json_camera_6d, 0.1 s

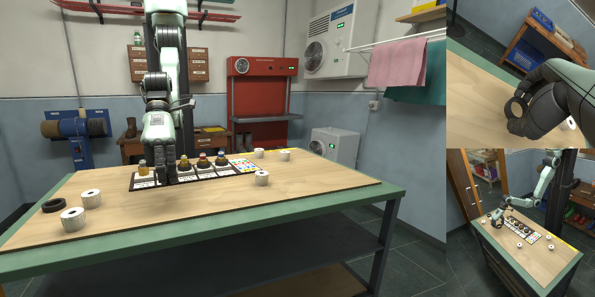R -145 65 559, 2 96 26, 18 26 -95, 43, tips 19 25 149, 31 86 150, 8 86 150, -13 49 72. Base. Camera 300, -2 -96 -27
{"arm": {"position": [-0.145, 0.065, 0.559], "rotation": [0.984, -0.064, 0.164, 0.175, 0.256, -0.951], "gripper": 0.043, "thumb": [0.019, 0.025, 0.149], "index": [0.031, 0.086, 0.150], "middle": [0.008, 0.086, 0.150], "ring": [-0.013, 0.049, 0.072]}, "base": [0.000, 0.000, 0.000]}

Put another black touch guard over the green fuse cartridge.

{"arm": {"position": [-0.158, 0.029, 0.586], "rotation": [0.987, -0.057, 0.149, 0.158, 0.266, -0.951], "gripper": 0.028, "thumb": [0.020, 0.037, 0.147], "index": [0.030, 0.080, 0.149], "middle": [0.008, 0.081, 0.148], "ring": [-0.013, 0.050, 0.069]}, "base": [0.000, 0.000, 0.000]}
